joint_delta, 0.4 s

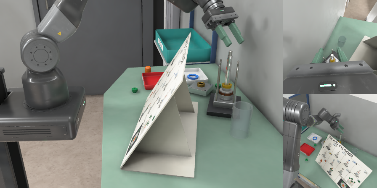R joints -19 43 79 -57 62 -71, 691 8 248, 38 -66 -65, -86 -50 0, 46. Torso joints 502. Base. Camera 373 -956 531, 1 90 -44, 100 -2 -2

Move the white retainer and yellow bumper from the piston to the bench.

R408648577278654837500 B500500500
